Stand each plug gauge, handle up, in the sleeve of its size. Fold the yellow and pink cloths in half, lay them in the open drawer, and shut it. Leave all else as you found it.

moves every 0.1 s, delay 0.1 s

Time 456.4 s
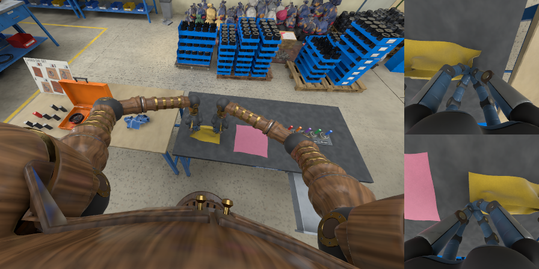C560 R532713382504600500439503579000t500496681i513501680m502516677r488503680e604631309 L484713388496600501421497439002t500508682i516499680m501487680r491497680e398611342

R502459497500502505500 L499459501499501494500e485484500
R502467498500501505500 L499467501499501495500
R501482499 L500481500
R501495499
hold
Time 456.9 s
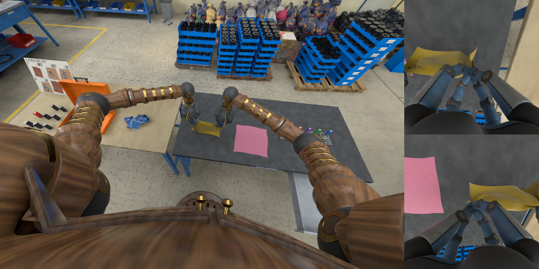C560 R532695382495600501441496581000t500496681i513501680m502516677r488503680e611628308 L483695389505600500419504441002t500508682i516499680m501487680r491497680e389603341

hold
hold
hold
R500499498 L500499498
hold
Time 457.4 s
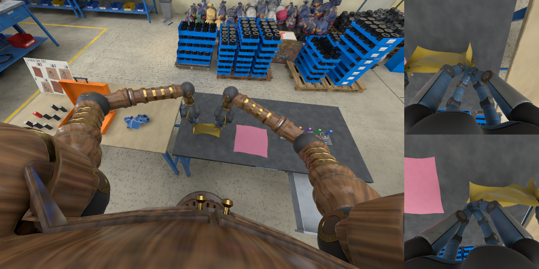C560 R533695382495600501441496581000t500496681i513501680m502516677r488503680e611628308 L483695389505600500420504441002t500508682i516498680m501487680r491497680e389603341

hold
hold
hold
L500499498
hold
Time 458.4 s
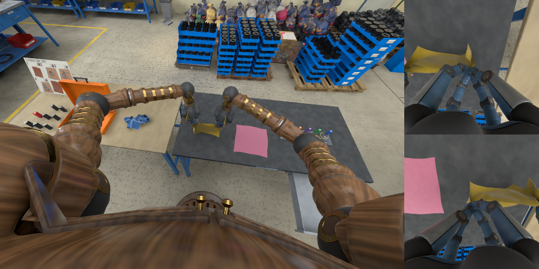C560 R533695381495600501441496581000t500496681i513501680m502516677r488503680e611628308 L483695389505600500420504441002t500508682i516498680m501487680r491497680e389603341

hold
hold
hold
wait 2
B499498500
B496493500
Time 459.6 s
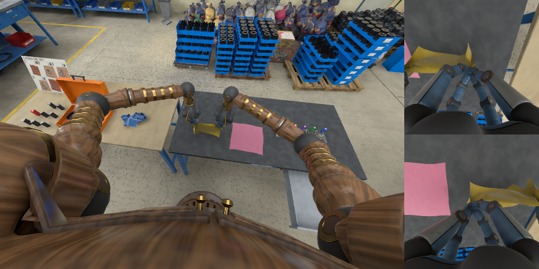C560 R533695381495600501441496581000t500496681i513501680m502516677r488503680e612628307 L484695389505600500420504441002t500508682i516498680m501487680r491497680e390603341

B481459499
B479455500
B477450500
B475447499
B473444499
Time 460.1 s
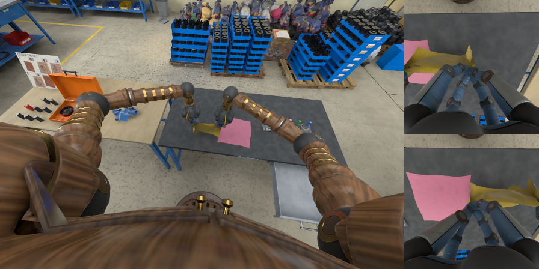C560 R533695381495600501441496581000t500496681i513501680m502516677r488503680e612628307 L483695389505600499420504441002t500508682i516498680m501487680r491497680e390603341

B472441500
B471438500
B471437499
B470437499
B470436500
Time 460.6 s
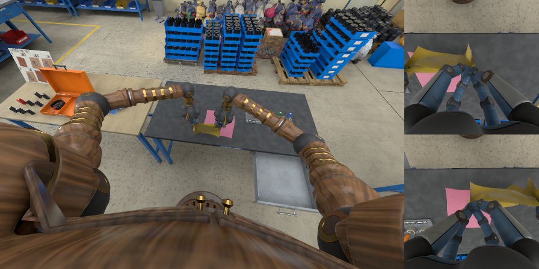C560 R533695382495600501441496581000t500496681i513501680m502516677r488503680e608628310 L483695389505600500420504441002t500508682i516498680m501487680r491497680e386603343

B470436500
B470437499
B471438499
B472440500
B473442500
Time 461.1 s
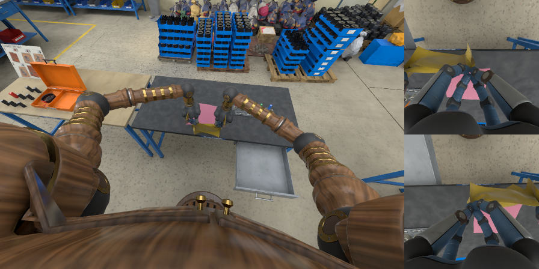C560 R532695382495600501441496581000t500496681i513501680m502516677r488503680e611628308 L483695389505600500420504441002t500508682i516498680m501487680r491497680e389603341

B474445499
B476449499
B478453500
B480457500
B482462500
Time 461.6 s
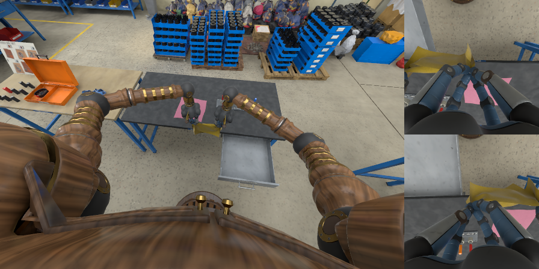C560 R532695382495600501441496581000t500496681i513501680m502516677r488503680e608628310 L483695389505600500420504441002t500508682i516498680m501487680r491497680e386603343

B484467499
B487473499
B489478500
B492484500
B495490500
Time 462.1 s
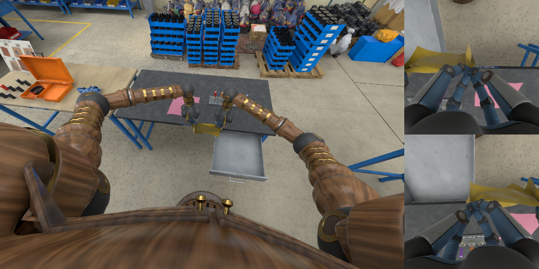C560 R532695382494600501441496581000t500496681i513501680m502516677r488503680e610628309 L483695389505600500420504441002t500508682i516498680m501487680r491497680e388603342

B498496500
hold
hold
hold
hold
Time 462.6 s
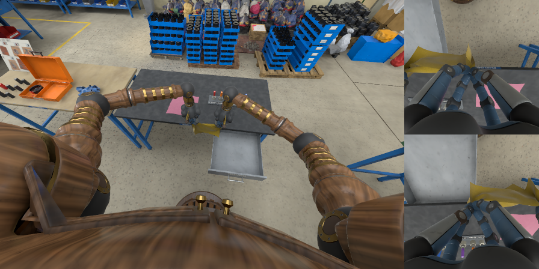C560 R533695381495600501441496581000t500496681i513501680m502516677r488503680e611628308 L483695389505600500420504441002t500508682i516498680m501487680r491497680e390603341

hold
hold
hold
hold
hold
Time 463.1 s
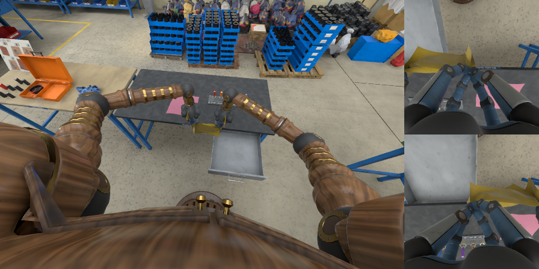C560 R533695382495600501441496581000t500496681i513501680m502516677r488503680e611628308 L483695389505600500420504441002t500508682i516498680m501487680r491497680e389603341

hold
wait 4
R505501486 L505501486
R511503472 L510503472
R515504461 L514504461
R517505455e522513468 L517505455e503510497
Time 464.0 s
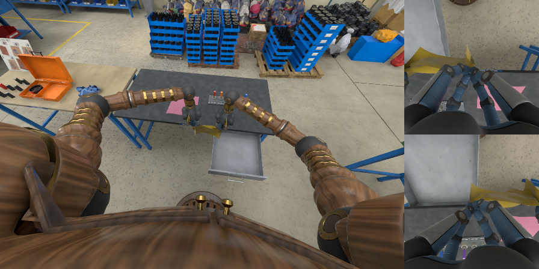C560 R535696375495600501441496581000t500496681i513501680m502516677r488503680e615631302 L485696383505600500420504441002t500508682i516498680m501487680r491497680e389605339

R518507452e523511466 L518506452e505511498
R519507452 L518507452e507513497
R519507452 L518507452e508514497
R518507452 L518507452e510515497
R518507452 L517507452e512516497
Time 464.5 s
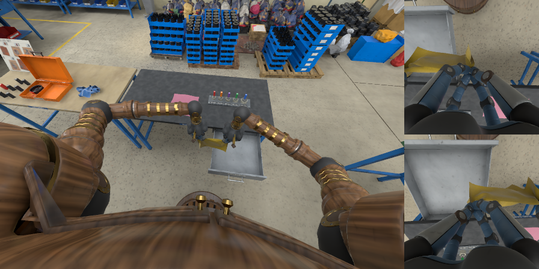C560 R544700351494600502441495581000t500496681i513501680m502516677r488503680e628638282 L495700358505600500420504441002t500508682i516498680m501487680r491497680e390612338

R518507452 L517506451e513517497
R519507451 L517506451499500500500e515517498
R519507451 L518507452e518518498
R519507452 L518507452
R519508452 L517507452
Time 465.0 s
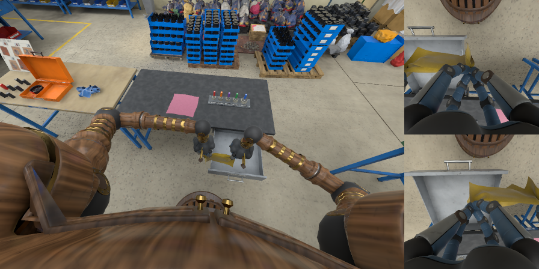C560 R554704324494600502441495581000t500496681i513501680m502516677r488503680e639638257 L504704332505600500420504440002t500508682i516498680m501487680r491497680e397621336

R519509452 L518508453
R520510454499499500500 L519510454
R524514458 L523514457
R527520462 L526520462e535523492
R530525468 L530525468e537522491
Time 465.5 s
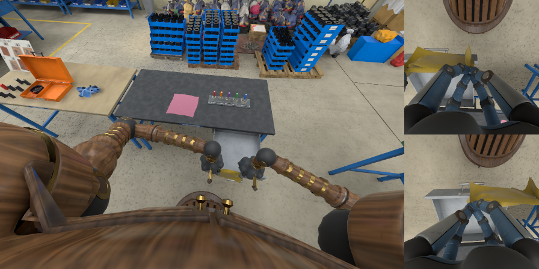C560 R566710299494600502440495580000t500496681i513501680m502516677r488503680e651629234 L515710307505600499420504441002t500508682i516498680m501487680r491497680e411634333

R533528475 L532528475e536522488
R533530486 L532530487e533519488
R530531500 L529531500e528513491
R521526521 L521526521e516504498
R512519538 L512520540e506496505
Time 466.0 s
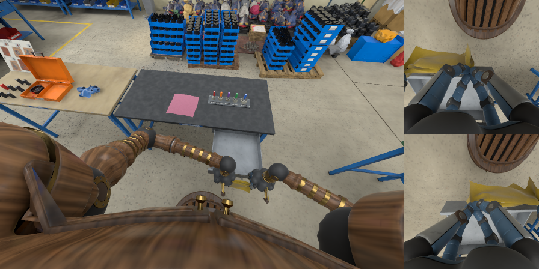C560 R583726290494600501440496580000t500496681i513502680m502516677r488503680e655620219 L532726297504600499420503441002t500508682i516498680m501487680r491497680e430645328

R507517546 L507518549e502493508
R505519546 L505519548e503494507
R505524542 L504523545500499499500e505496504
R505528539 L504528541e508498502
R505531537 L504531539501500499500e512500501
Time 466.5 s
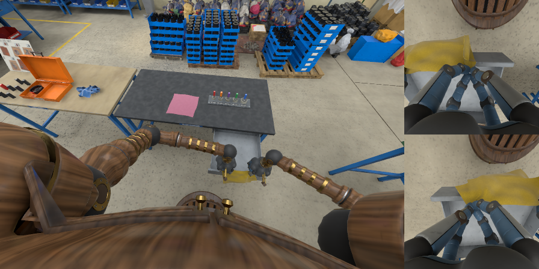C560 R588739313494600500440496580000t500496681i513502680m502516677r488503680e651628236 L538738320504600498420502440002t500508682i516498680m501487680r491497680e434643329

R505532537 L504532539e514501500
R505531538 L504530540e517500500
R505527540 L504526542e520498501
R505516544 L505517546e521495504
R506506547 L505507550e522491507
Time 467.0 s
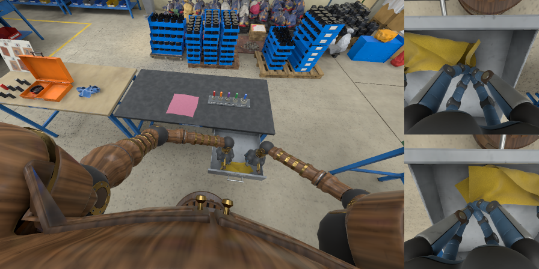C560 R592756335494600500440497580000t500496681i513502680m502516677r488503680e641637255 L541756341504600498420502440002t500508682i516498680m501487680r491497680e444643330

R507502549 L505502551e524489508
R506502550 L506501550e528489507
R506502548 L506501548e532489505
R506501544 L505500545e534489502
R504500534 L504500535e531491499
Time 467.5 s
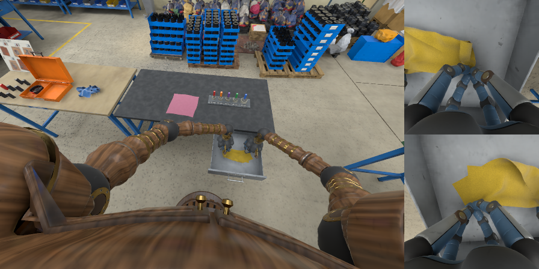C560 R596759362494600500440497580000t500496681i512502680m502516677r488503680e631637276 L545759369504600498420502440002t500508682i516498680m501487680r491497680e459637333

R502499524 L502499524e526493498
R501498512 L501499512
hold
R499499499
hold
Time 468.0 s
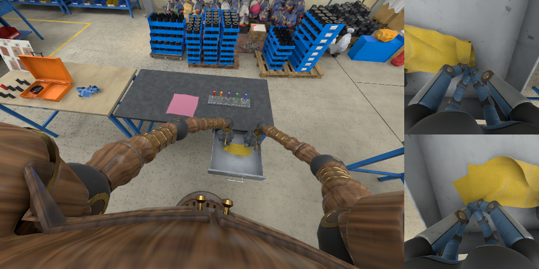C560 R597760373494600500440496580000t500496681i512502680m502516677r488503680e626636286 L547760380505600498420503440002t500508682i516498680m501487680r491497680e469634332

hold
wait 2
L498498500
R499498500 L497499500
hold
L498499499
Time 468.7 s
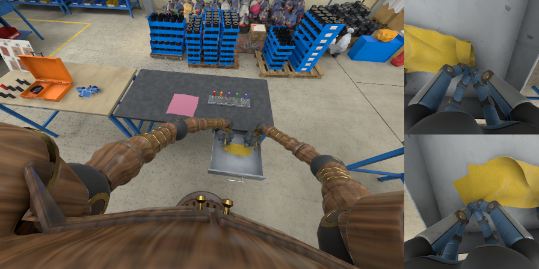C560 R597760373494600501440496580000t500496681i512502680m502516677r488503680e626636286 L546760381505600499420503440002t500508682i516498680m501487680r491497680e468634333

hold
hold
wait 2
R499489499501500499500 L499488499502500500500
R499477498503500499500 L499476499503500499500
R500465498504500499500 L498465499504500499500
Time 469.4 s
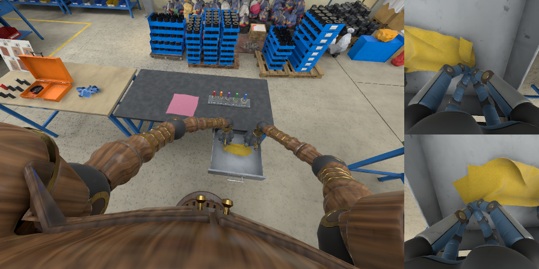C560 R597757373495600502440495580000t500496681i512502680m502516677r488503680e626635285 L546756381505600501420505440002t500508682i516498680m501487680r491497680e466634333

R499457498505500499500e523485488 L498457498505500499500e472487516
R499452499506500500500e524483487 L499451498506500499500e473484517
R498450499506500500500e522484487 L498450498506500499500e476484515
R492450500506500499500e517486490 L492450499506500499500e474484513
R484452501506500499500e511488496 L484452501506501500500e471484512
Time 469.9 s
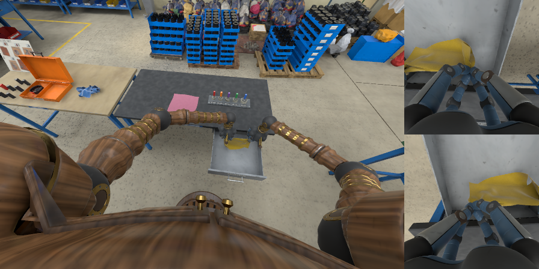C560 R596732373497599513440487579000t500496681i512502680m502516677r488503680e640627276 L546732381508599512420513441002t500508682i516498680m501487680r491497680e448627342

R474458503502501500500e503489509 L474458503502500500500e469485510
R465464505498500501500 L465464505497500500500e466485508
R458471507496499501500 L458471507496500501500e464487505
R454477507495500500500 L455477507496500501500e463489502
R452479507496500500500 L453480507495500501500e463488500
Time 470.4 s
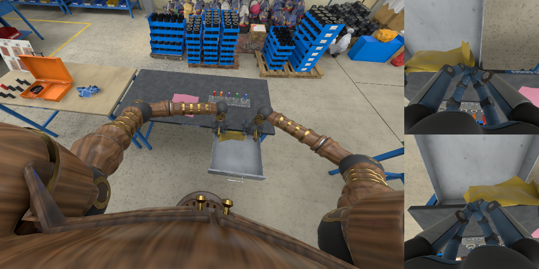C560 R580712376496599514440487579000t500496681i512502680m502516677r488503680e642622281 L529712383508599514420514442002t500508682i516498680m501487680r491497680e427619347

R452479507497500501500 L452480507495500501500
R453480506496500501500 L453479507496500501500
R453480506496500500500e474495535 L453480506496500501500e466487495
R453480507497500500500e472492535 L452481507495500501500e467485495
R454481507497499501500e471493533 L453480508496500501500e469486494
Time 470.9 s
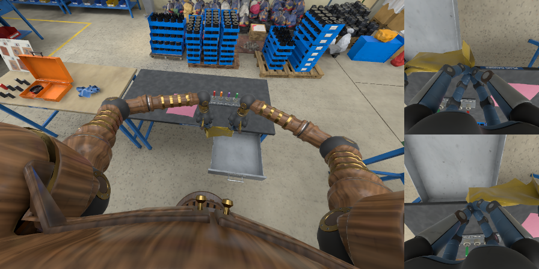C560 R554701380496600507441492580000t500496681i512502680m502516677r488503680e630620299 L503701387507600506420509441002t500508682i516498680m501487680r491497680e405613344

R456482506497499501500e471494530 L456481506496500501500e472487493
R461483505497500501500e472494527 L459483505496500501500e476488493
R469486504498500501500 L468486504497500501500e482490495
R478490502 L478490503498500501500
R490494501500500501500 L489494501
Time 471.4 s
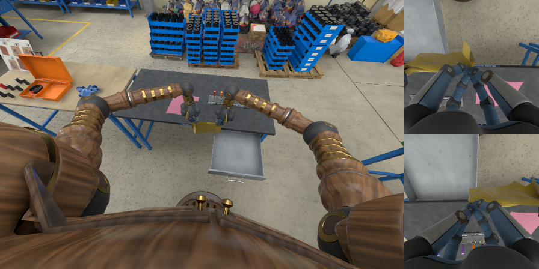C560 R533692383495600501440496580000t500496681i512502680m502516677r488503680e617616313 L482692390506600501420505440002t500508682i516498680m501487680r491497680e389606339

hold
hold
R501500499500500500500
hold
hold
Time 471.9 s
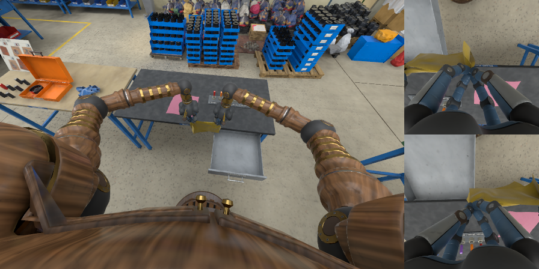C560 R531692384495600501440496580000t500496681i512502680m502516677r488503680e614616315 L480691390505600500420504440002t500508682i516498680m501487680r491497680e386605339

hold
L501499499
R502499498 L502499499
hold
hold
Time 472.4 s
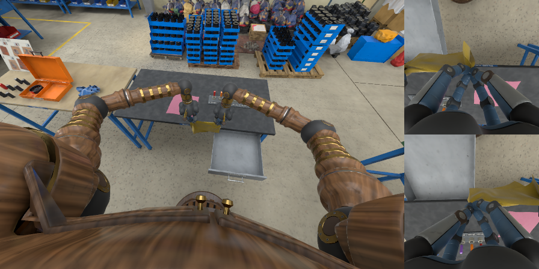C560 R532691384495600501440496580000t500496681i512502680m502516677r488503680e615616315 L480691391505600500420504440002t500508682i516498680m501487680r491497680e387605339

R500499499
hold
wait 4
B501502500
B504506500
L500500499 B508512500
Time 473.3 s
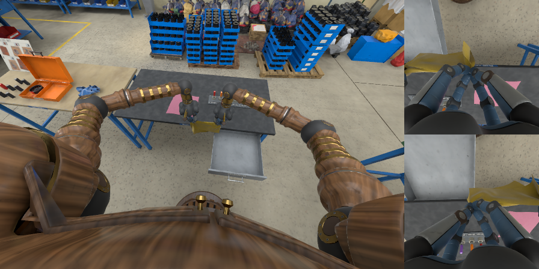C560 R531691384495600501440496580000t500496681i512502680m502516677r488503680e614616315 L480691391505600500420504440002t500508682i516498680m501487680r491497680e387605339

B511518500
B514523500
B517528500
B520533501
B523537501
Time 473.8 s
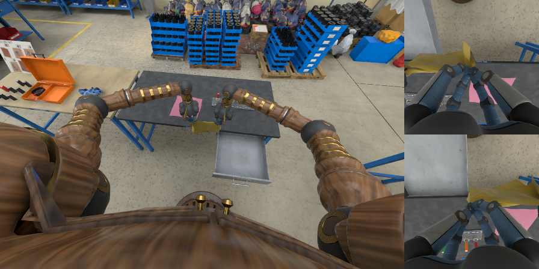C560 R531691384494600501440496580000t500496681i512502680m502516677r488503680e612616317 L480691391505600500420504440002t500508682i516498680m501487680r491497680e385605341

B526541500
B528545500
B530548500
B532551501
B534554501
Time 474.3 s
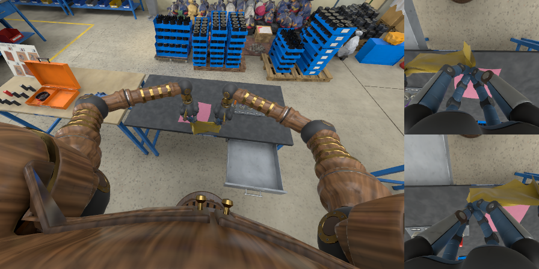C560 R531691384495600501440496580000t500496681i512502680m502516677r488503680e614616315 L480691391505600500420504440002t500508682i516498680m501487680r491497680e387605339

B535557500
B536558500
B537559501
B537560501
B537561500
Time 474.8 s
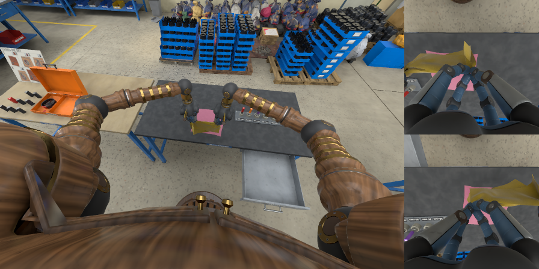C560 R531691384495600501440496580000t500496681i512502680m502516677r488503680e615616315 L480691391505600500420504440002t500508682i516498680m501487680r491497680e387605339

B538560500
B537559501
B536558501
B535557501
B534555501
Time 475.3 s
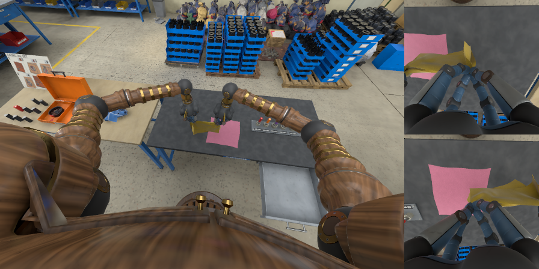C560 R532691384495600501440496580000t500496681i512502680m502516677r488503680e615616315 L481691390505600500420504440002t500508682i516498680m501487680r491497680e387605339

B532552500
B531549500
B528545501
B526541501
B523537500
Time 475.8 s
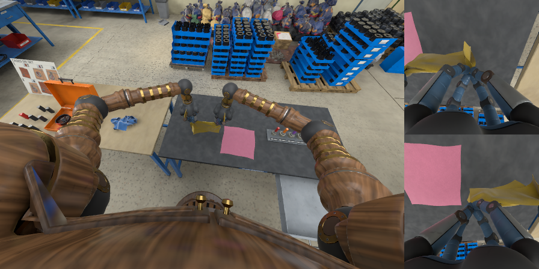C560 R532691383495600501440496580000t500496681i512502680m502516677r488503680e615616314 L481691390505600500420504440002t500508682i516498680m501487680r491497680e388605338

B521533500
B518529500
B514524500
B511518500
B508513500
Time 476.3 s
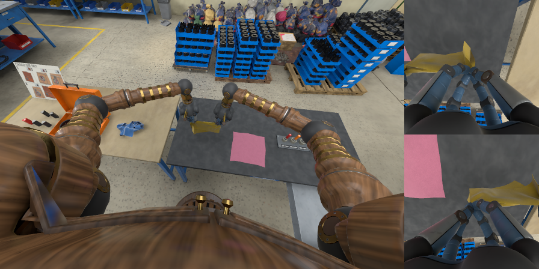C560 R532691383495600501440496580000t500496681i512502680m502516677r488503680e615615314 L481692390505600500420504440002t500508682i516498680m501487680r491497680e388605338

B505508500
hold
hold
hold
hold
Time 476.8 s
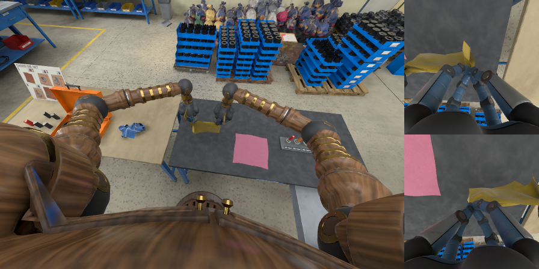C560 R532691383495600501440496580000t500496681i512502680m502516677r488503680e615616314 L481691390505600500420504440002t500508682i516498680m501487680r491497680e387605339

hold
hold
hold
hold
hold
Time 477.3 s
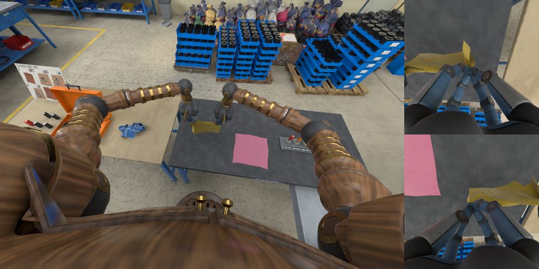C560 R531691384495600501440496580000t500496681i512502680m502516677r488503680e615616315 L481691390505600500420504440002t500508682i516498680m501487680r491497680e387605339

hold
hold
hold
hold
hold
hold
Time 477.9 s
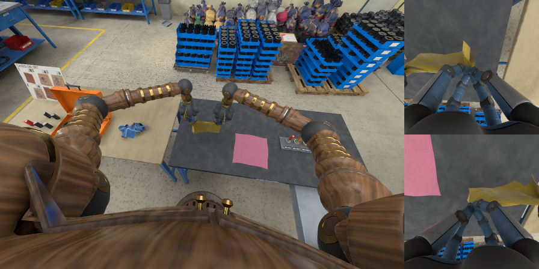C560 R531691384495600501440496580000t500496681i512502680m502516677r488503680e615616315 L481691390505600500420504440002t500508682i516498680m501487680r491497680e387605339

hold
R499506488 L499507488
R497514476 L497515477
R496519470500501500500 L496519472
R496520469 L496520470500501500500
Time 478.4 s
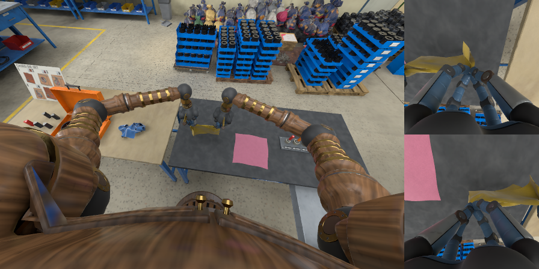C560 R530696377495600501440496580000t500496681i512502680m502516677r488503680e616618312 L480696384505600500420504440002t500508682i516498680m501486680r491497680e385608336

R496522469e503514487 L496522469499501500500e494512489
R497523470e503513487 L496523470
R496524469e502515486 L496523471
R496524469e501515485 L497523470
R496523470e501515485 L495523470
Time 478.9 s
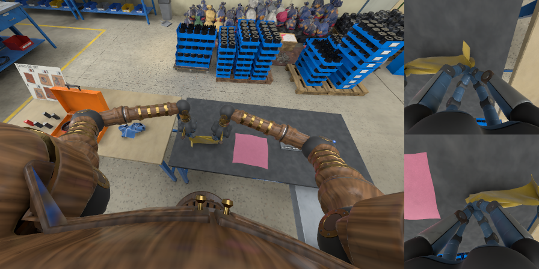C560 R528709361495600501441496581000t500496681i512502680m502516677r488503680e618627303 L477709368505600499419504441002t500508682i516498680m501486680r491497680e380615329

R496523470e500514485 L496523469
R496523469e500514485 L496523470
R496522470e500513485 L496522470
R495521468e500513485 L496520469
R495518467e501511485 L495517467
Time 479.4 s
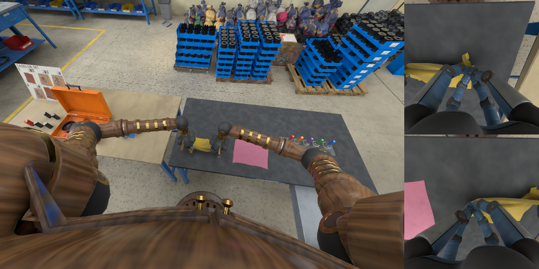C560 R525722344495600501441496581000t500496681i512502680m502516677r488503680e619636294 L475722352505600499419504441002t500508682i516498680m501487680r491497680e377623320

R496515465e502510485 L495514465
R495511465e502509486 L495511465
R496508470e501507489 L496508470
R497506476 L497506477
R499504486 L499503487
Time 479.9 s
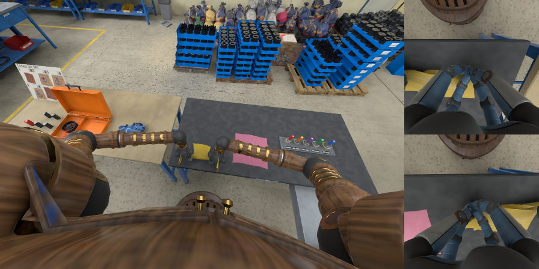C560 R523729327495600501441496581000t500496681i512502680m502516677r488503680e621641286 L472729335505600500419504441002t500508682i516498680m501487680r491497680e372627312

R500501496
L500500499
L500500499
hold
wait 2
R500499499t500515492i480498487m498486492r520497487 Lt500483490i479502487m499520487r521503486
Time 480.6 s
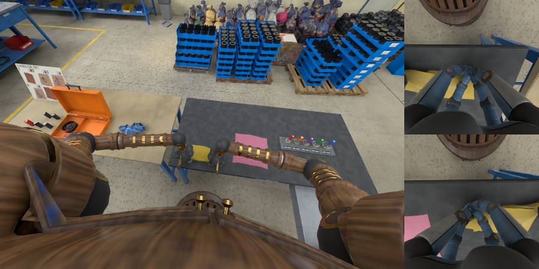C560 R523730325495600501441496581000t500496681i512502680m502516677r488503680e621642285 L472730333505600499419504441002t500508682i516498680m501487680r491497680e372628310

R500498499t500502497i492498493m498494496r508497493 L500499499t500496495i490502493m499508493r506503494
Rt500486499i506498498m498504501r492497499 L500498499t500509498i503502498m499495498r490503499
R501498499t500480499i511498499m498508502r488497499 Lt500510496i507501499m499490499r481503502
Rt500481499m499510503r488498500 L501498499t500515498i508500500m499488501r486502500
R501498499t500489499m500506502r492500501 L501498499m500491502r492500500
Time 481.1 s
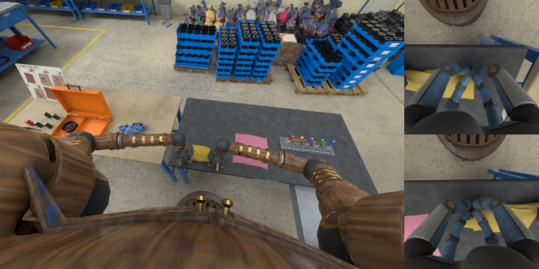C560 R523729325495600501441496581018t500482680i519500678m500520677r481500678e621641285 L472729333505600499419504441015t500516678i520500678m500482677r481500680e371627310

Rt500497499i503500501r497500501 L500498499t500506501i503500501m500497501
R500497499 L500496499
R500490499 L500490499
R501482500 L500482500i499500500
R501473504 L501473504
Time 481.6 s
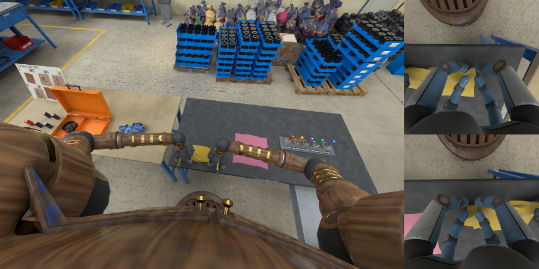C560 R523726325495600501441496581029t500476679i524500679m500524679r476500679e622641285 L472726333505600499419504441028t500524679i524500679m500476679r477500679e371627311

R502468510 L502468511
R504472523500500499500 L504472523500500502500
R506480536500500498500 L506480536
R507487543499500498500e492486526 L507487543500500502500
R508490544499500498500e491485526 L506490544501500502500
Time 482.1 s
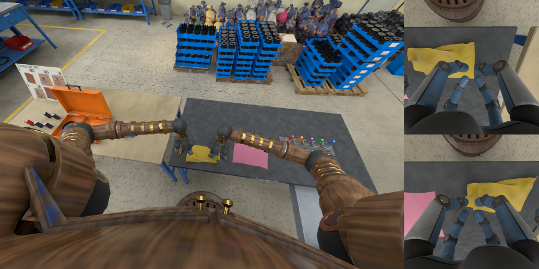C560 R525712341497600500441498581029t500476679i524500679m500524679r476500679e621634295 L474712348503600499419502441028t500524679i524500679m500476679r477500679e374620320

R507490541500500498500e491487522 L506490541501500502500
R506491535501500498500e492488519 L506490536501500502500
R505493527 L504493527
R504494519 L503495519
R503497510 L502497510
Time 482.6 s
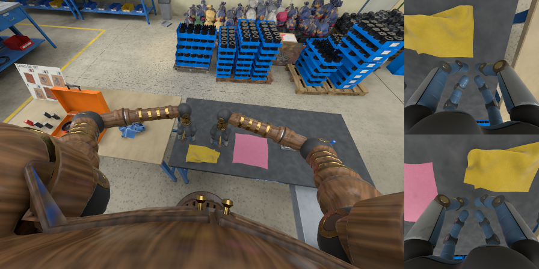C560 R528708357500600499441500581029t500476679i524500679m500524679r476500679e617629303 L476708365500600499419500441028t500524679i524500679m500476679r477500679e380616328

hold
hold
hold
hold
hold
hold
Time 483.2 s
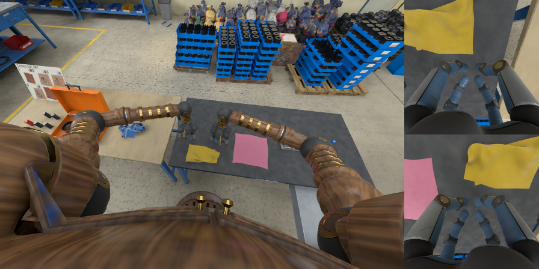C560 R528708359500600500441500581029t500476679i524500679m500524679r476500679e617628304 L476708367500600500419500441028t500524679i524500679m500476679r477500679e381616329

hold
R500499499
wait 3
R501506492t500505500i495500500m500495500r506500500 L501506495t500494500i495500500m500505500r505500500
R502513484 L503514490e505505500
R502517477t500505500i495500500m500495500 L504520487t500494500i495500500r505500500
R503521473t500505500i494500500m500495500r506500500 L504523485t500494500i494500500m500505500r506500500
